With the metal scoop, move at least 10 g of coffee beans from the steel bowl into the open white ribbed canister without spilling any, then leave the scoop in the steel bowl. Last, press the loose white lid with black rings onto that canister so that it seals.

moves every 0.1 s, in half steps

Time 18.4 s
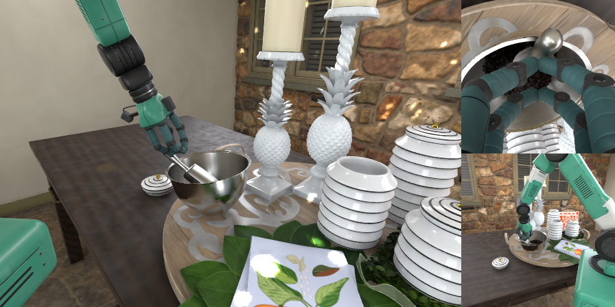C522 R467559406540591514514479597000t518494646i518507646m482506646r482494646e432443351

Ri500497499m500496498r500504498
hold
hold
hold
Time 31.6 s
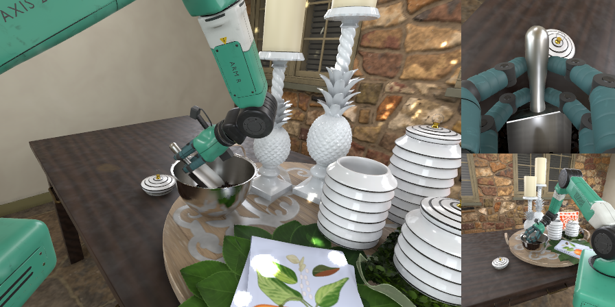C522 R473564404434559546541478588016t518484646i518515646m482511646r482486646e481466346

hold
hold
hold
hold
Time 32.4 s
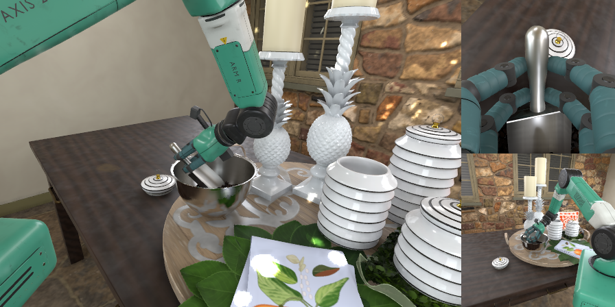C522 R473564404434559545541478589016t518484646i518515646m482511646r482486646e481466346

R500500500498500498500
R502502500496498498500
R502502500496496496500
R504502500494496494500
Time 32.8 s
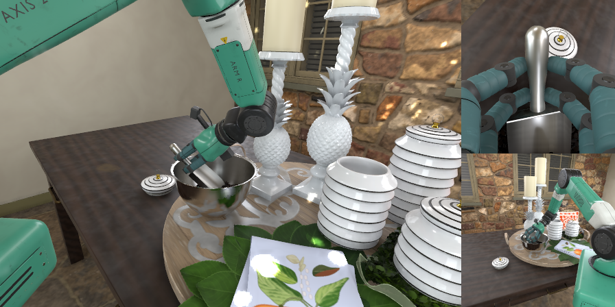C522 R473565404434561543539480590016t518484646i518515646m482511646r482486646e481466346

R504502500494496492500
R504502500494498492500i500464480m500469482
R504500498494498492500
R504498500496498492500
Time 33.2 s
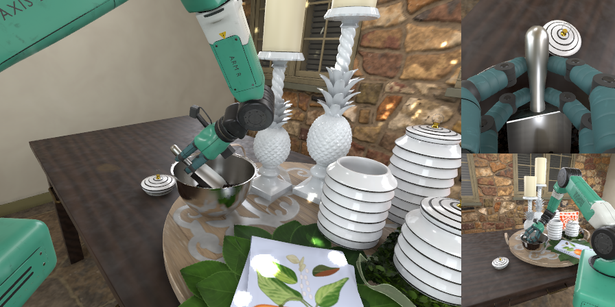C522 R474565404436566539537482591015t518484646i518515646m482511646r482486646e479465347

R502498500496498490500
R502498500496500488500
R502496500496500488500
R500496498496498488500
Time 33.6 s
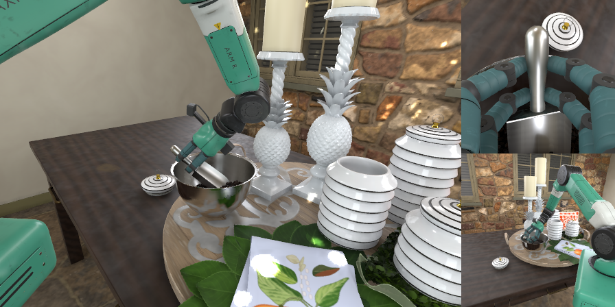C522 R474565404440571537535481592015t518484646i518515646m482511646r482486646e477463347

R500496500496498488500
R500496500496500488500
R502496500498500492500
R500498500
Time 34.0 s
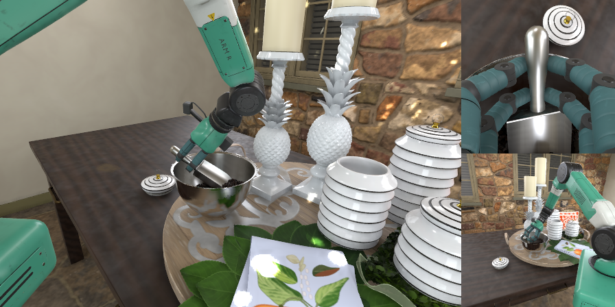C522 R474565404445575535533481592015t518484646i518515646m482511646r482486646e474460346

hold
hold
hold
hold
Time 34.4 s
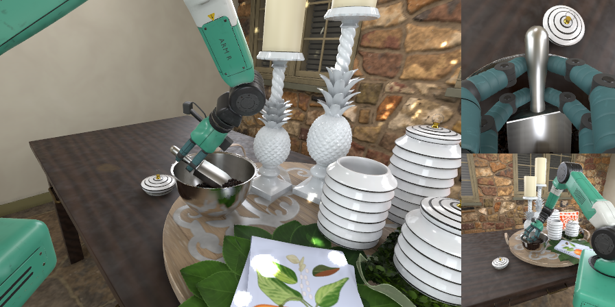C522 R474565404445575535533481592015t518484646i518515646m482511646r482486646e474460346

hold
hold
hold
hold
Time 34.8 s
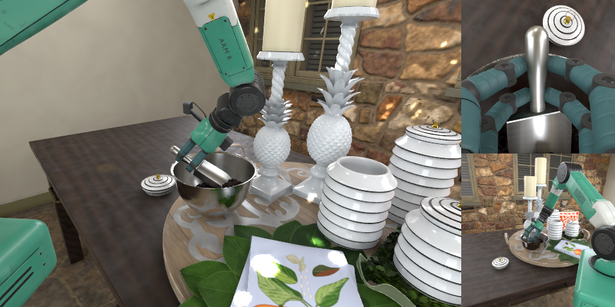C522 R474565404445575535533481592015t518484646i518515646m482511646r482486646e474460346

hold
hold
hold
hold
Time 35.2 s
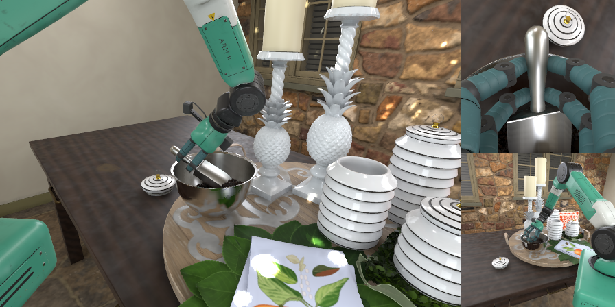C522 R474565404445575535533481592015t518484646i518515646m482511646r482486646e474460346

hold
hold
hold
hold
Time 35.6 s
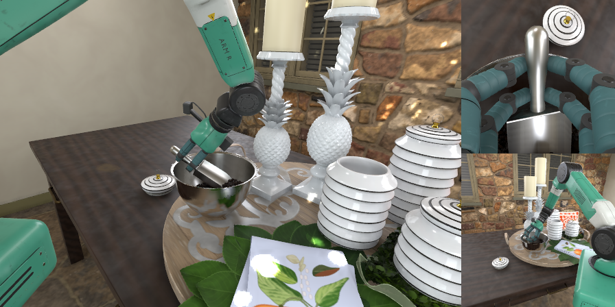C522 R474565404445575535533481592015t518484646i518515646m482511646r482486646e474460346

hold
hold
R500498500498500494500t500524488i500464479m500470483
R500496500496500488500
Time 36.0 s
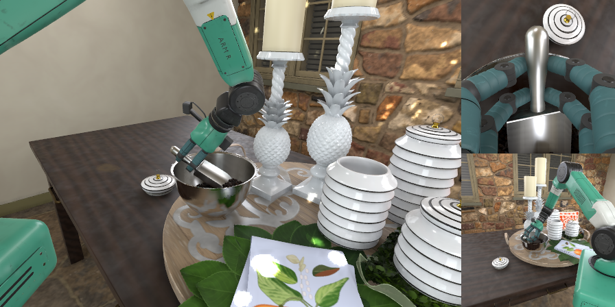C522 R474565404446577535533481592015t518484646i518515646m482511646r482486646e474460346

R498494502494498480500
R496494502492498476500
R496492502492500472500
R496492500492500470500
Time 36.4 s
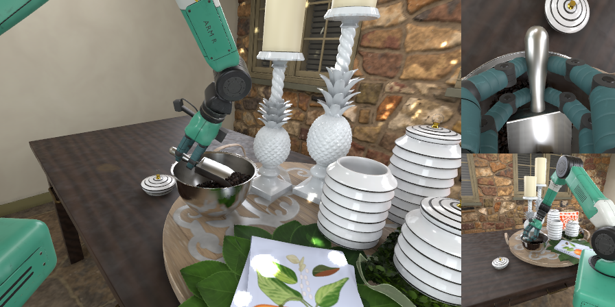C522 R474564404459586531529481594015t518484646i518515646m482511646r482486646e468455346

R496492500492500470500
R494494502492500472500
R492494502492500472500
R488494502492500470500
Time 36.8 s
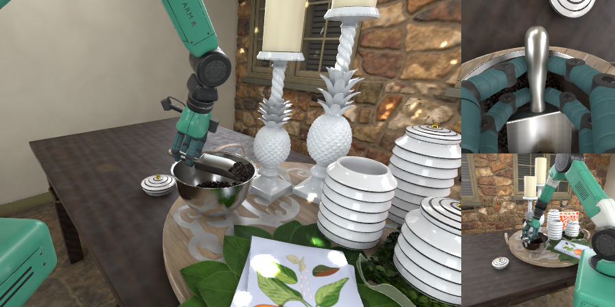C522 R474563404477594525525481595015t518484646i518515646m482511646r482486646e460449346

R486492502492500470500
R486490504492500468500
R486490504492500468500
R484488504492500466500
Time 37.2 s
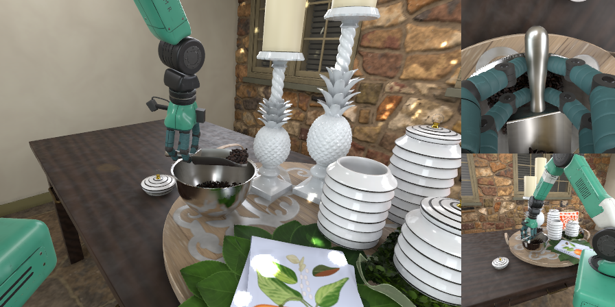C522 R471561405497598520521481596015t518484646i518515646m482511646r482486646e450445346

R482488502492500464500
R484488502492500464500
R486492502492500464500
R492496504492500464500
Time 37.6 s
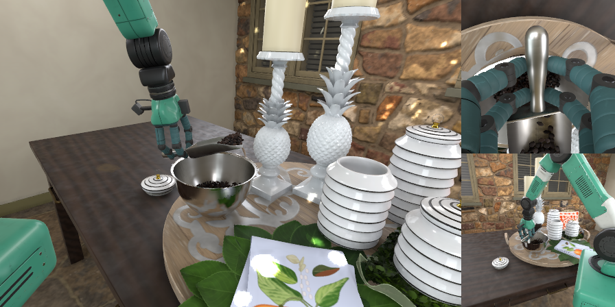C522 R469560405520597515516482597015t518484646i518515646m482511646r482486646e441443348

R494498502492500470500
R496498502494502478500
R500498500498502486500
R502498500500500494500
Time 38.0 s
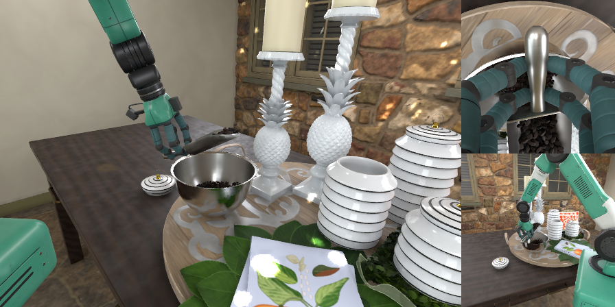C522 R469559405534593512514482597015t518484646i518515646m482511646r482486646e435443350

hold
R500500500
hold
hold
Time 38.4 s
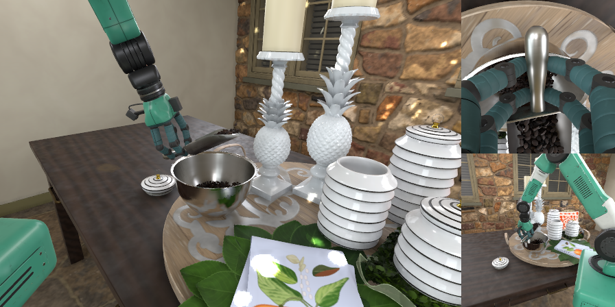C522 R469559405533594512514482597015t518484646i518515646m482511646r482486646e435443350

hold
hold
Rm500470484
hold
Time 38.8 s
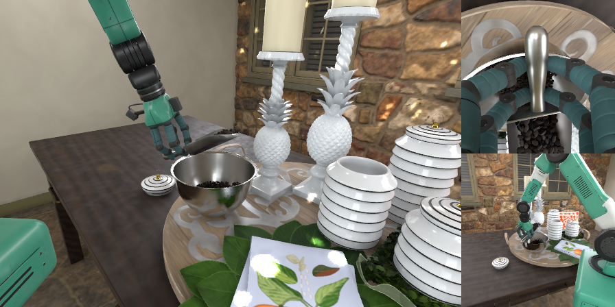C522 R469559405533594512514482597015t518484646i518515646m482512646r482486646e435443350

hold
R510494498
R528486494502502500500
R554476490504502502500
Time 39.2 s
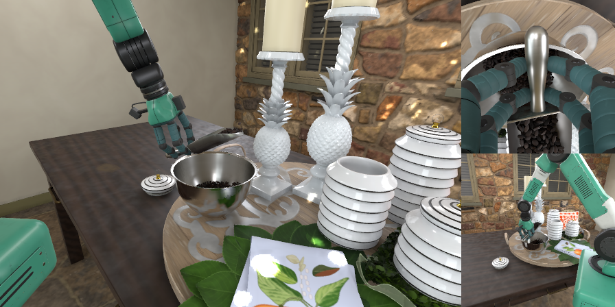C522 R472558405533594512515482597015t518484646i518515646m482512646r482486646e436443349

R578468483504502504500
R592462483504502504500
R596462481504502504500
R596468481506502504500
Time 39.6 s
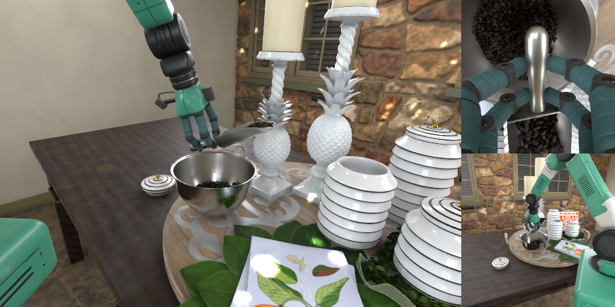C522 R490551401530594515517479596015t518484646i518515646m482512646r482486646e445441343

R598476481506502504500
R602486481506502504500
R602494481504502504500
R602500479504502504500
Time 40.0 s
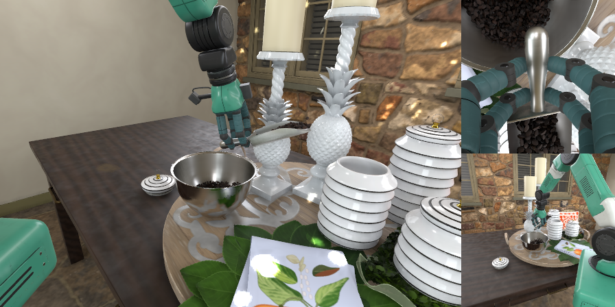C522 R510549398527595518519476595015t518484646i518515646m482512646r482486646e455442339

R602506479506502504500
R588508483506502504500
R568506487
R542502492502500500500
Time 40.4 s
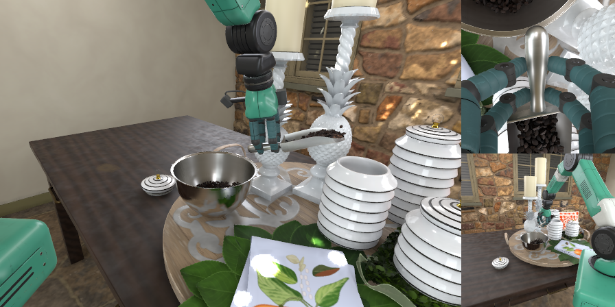C522 R526550395524595521521474594015t518484646i518515646m482512646r482486646e466447338

hold
hold
hold
hold
